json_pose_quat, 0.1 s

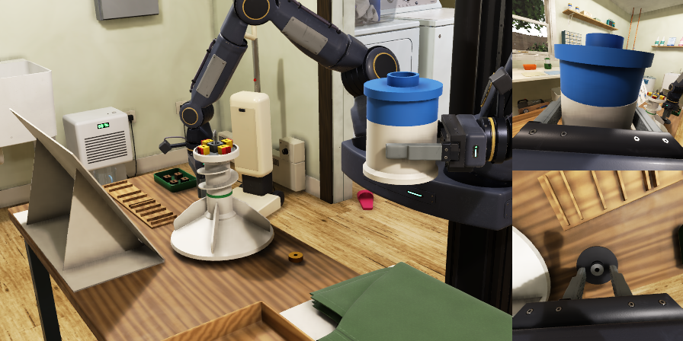R 425 -425 775, 0 0 -100, -29 -96 0, 40. L 461 269 1091, 73 -68 0, -68 -73 0, 98. Base. Camera 1086 877 1356, -50 -80 -34, -83 55 -5
{"right": {"position": [0.425, -0.425, 0.775], "rotation": [0.000, -0.989, 0.146, 0.000], "gripper": 0.040}, "left": {"position": [0.461, 0.269, 1.091], "rotation": [0.259, 0.659, -0.259, 0.657], "gripper": 0.098}, "base": [0.000, 0.000, 0.000]}

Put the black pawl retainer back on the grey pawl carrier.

{"right": {"position": [0.425, -0.426, 0.772]}, "left": {"gripper": 0.088}}
